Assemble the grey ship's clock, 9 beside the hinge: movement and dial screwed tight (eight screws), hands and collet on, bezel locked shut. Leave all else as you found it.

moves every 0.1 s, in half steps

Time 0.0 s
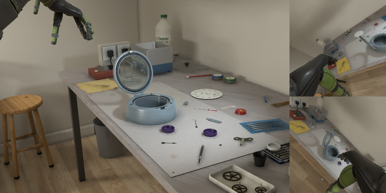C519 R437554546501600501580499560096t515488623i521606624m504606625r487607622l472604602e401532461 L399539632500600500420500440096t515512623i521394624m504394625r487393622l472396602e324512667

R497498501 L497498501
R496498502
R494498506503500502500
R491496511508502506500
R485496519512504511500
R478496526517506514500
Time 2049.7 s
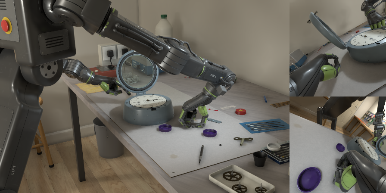C519 R540643554496600493400496508005t517532605i518561608m507544574r490540566l479539559e518566514 L463636621537593491412531463000t533422594i529390622m505460564r490462559l478463554e352574627

Rt500504501i500495500
hold
Rt501504501i501495500
Ri501495500
R497502498t500502501i500495500
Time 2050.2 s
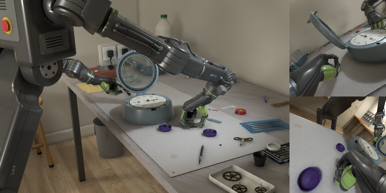C519 R540643554496600493400496508000t517536606i519555608m507544574r490540566l479539559e518566514 L463636621537593491412531463000t533422594i529390622m505460564r490462559l478463554e353574627

Rt501498500i500499499
R497504498t501501499i501498498m500500499r500500499l500500499
Rt501503498i501496497m500500497r500500497l500500497
hold
Rt500504499i500495498m500500497r500500497l501500497
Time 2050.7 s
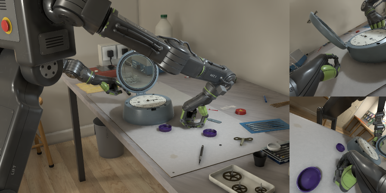C519 R540643554496600493400496508000t517535605i519555607m507544571r490540563l479539557e518566514 L463636621537593491412531463000t533422594i529390622m505460564r490462559l478463554e353574627

Rm500500497r500500497
Rm500500497l501501498
Rm500500497r500500497l500500498
hold
Rm500500497r500501497l500500498
hold
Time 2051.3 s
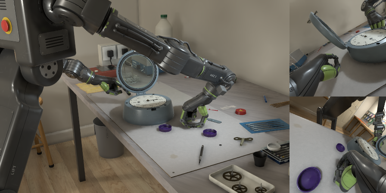C519 R540643554495600493400496508000t517535606i519555608m507544566r490540558l479540553e518566514 L463636621537593491412531463000t533422594i529390622m505460564r490462559l478463554e353574627

Rm500500497l500501498
R498496499t501503499i501496498m500501498r500501499
R497492498r499502499l500501499
R497490498t500502499i500497499m500500501r499502500l500501501
Ri500498499m500500502r500501501l500500501
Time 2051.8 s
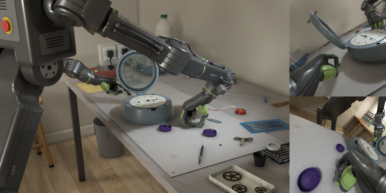C519 R539643554495600492400496508000t518535606i519554608m507545564r490542557l478541552e519566513 L464636621537593491412531463000t533422594i529390622m505460564r490462559l478463554e353574627

Rm500500503r500500502l501499502
Rr500499502
Rm500500502r500499502l501500502
Rl500500501
Ri500499499m500499502r500500501l500500501
Rt500501499r500500501
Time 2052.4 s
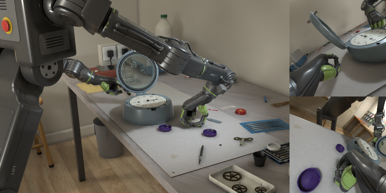C519 R539642554495600492400496508000t517535606i519554608m507544568r490541560l478540554e519566513 L463636621537593491412531463000t533422594i529390622m505460564r490462559l478463554e352574627

R498496499t500502499
hold
R498494499i500498499
Rl501500501
hold
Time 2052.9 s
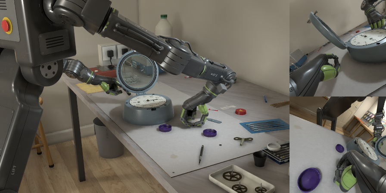C519 R540642554495600492400496508000t517535606i519555608m507543568r490541561l479540555e519566512 L463636621537593491412531463000t533422594i529390622m505460564r490462559l478463554e352574627

R497496498r500500501
hold
R497496501
hold
hold
hold
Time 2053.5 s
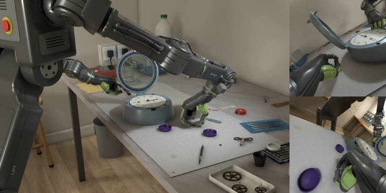C519 R540642554495600492400496508000t517535606i519555608m507543568r490541562l479540556e519566512 L463636621537593491412531463000t533422594i529390622m505460564r490462559l478463554e352574627

R497478501500512500500
R494458501499526497500
R488450504499534497500
R479452510500536500500
R476452518502538501500
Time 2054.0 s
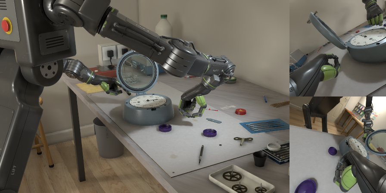C519 R537632556495600493405497531000t517535606i519555608m507543568r490541562l479540556e521564500 L463635621537593491412531463000t533422594i529390622m505460564r490462559l478463554e352574627

R475454519500538500500
R472464520500538500500
R468476522500538500500
R464486524502538501500
R463492526502538501500e497496469
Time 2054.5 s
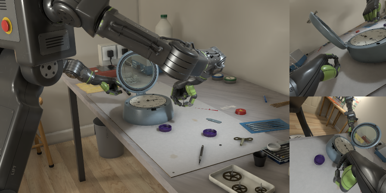C519 R530624562493600496422497562000t517535606i519555608m507543568r490541562l479540556e521563487 L463636621537593491412531463000t533422594i529390622m505460564r490462559l478463554e352574627

R464496524500538500500
R463496526500536500500
R463496526500536500500
R462496528500538500500
R463496526500538500500
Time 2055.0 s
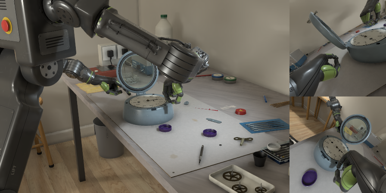C519 R520624570492600498448497585000t517535606i519555608m507543568r490541562l479540556e519562481 L463636621537593491412531463000t533422594i529390622m505460564r490462559l478463554e353574627

R463496526500538500500
R462498525500538500500
R462498525500538500500
R463496526500538500500
R462496528500538500500
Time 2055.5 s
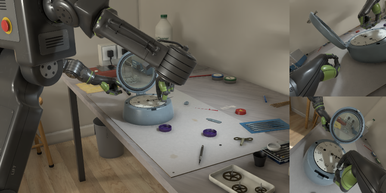C519 R511624577492600501481497598000t517535606i519555608m507543568r490541562l479540556e518564479 L463636621537593491412531463000t533422594i529390622m505460564r490462559l478463554e353574627

R462496528500538500500
R463496526500536500500
R466500523500532500500
R469504521501526498500
R476508518501520498500
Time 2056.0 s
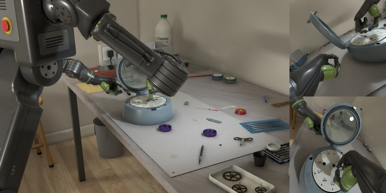C519 R502624584492600504512497599000t517535606i519555608m507543568r490541562l479540556e513573483 L463636621537593491412531463000t533422594i529390622m505460564r490462559l478463554e353574627

R478508514500516500500
R487504508
hold
hold
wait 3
R499498502
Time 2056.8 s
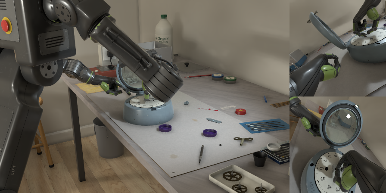C519 R499625586492600504519497598000t517535606i519555608m507543568r490541562l479540556e510577485 L463636621537593491412531463000t533422594i529390622m505460564r490462559l478463554e353574627

R498500503
R498500506
R499500504
hold
R497498501
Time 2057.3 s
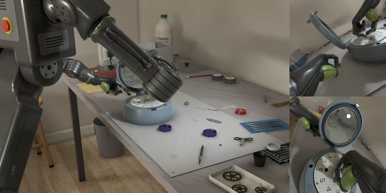C519 R499626588492600504519497598000t517535606i519555608m507543568r490541562l479540556e510577486 L463636621537593491412531463000t533422594i529390622m505460564r490462559l478463554e353574627

hold
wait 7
R498500499
hold
R498500499
R498500499
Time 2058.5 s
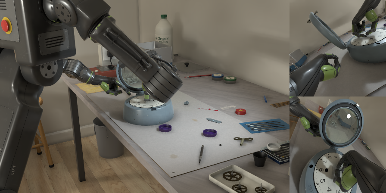C519 R499626588492600504519497598000t517535606i519555608m507543568r490541562l479540556e510577486 L463636621537593491412531463000t533422594i529390622m505460564r490462559l478463554e353574627

hold
R498500499
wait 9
R500500500
hold
R498498499
